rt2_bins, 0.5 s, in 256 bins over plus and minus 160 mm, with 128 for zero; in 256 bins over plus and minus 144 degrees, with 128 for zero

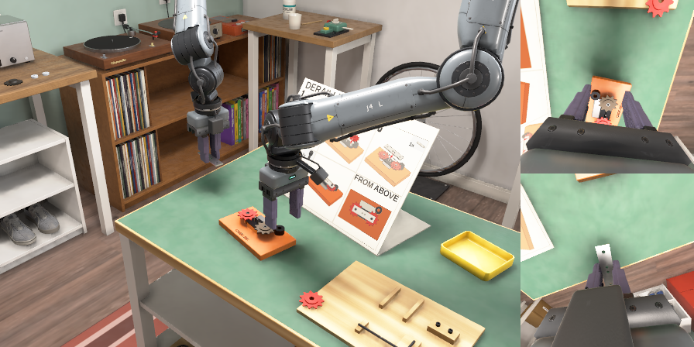R 345 -243 946, 0 0 -100, 100 10 0, 21. L 324 71 933, -1 0 -100, 99 12 0, 57. Base. Camera 830 819 1539, -45 -75 -49, -86 51 0

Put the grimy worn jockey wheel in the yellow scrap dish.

0 128 127 128 128 128 128 255 139 94 123 128 128 127 100 128 128 128
